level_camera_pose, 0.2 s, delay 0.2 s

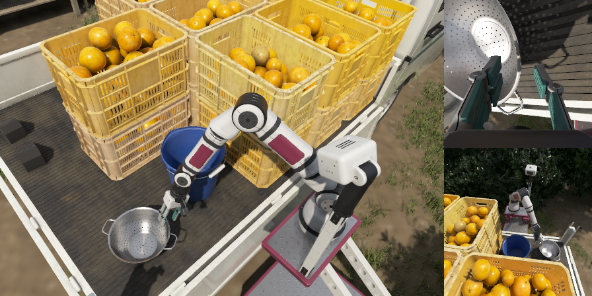R -161 1159 662, -30 94 -17, 82 34 47, 45. Camera 1308, 3 74 67, 100 -5 0
R460790416470594483582534547045

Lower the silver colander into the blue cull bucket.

R456799415
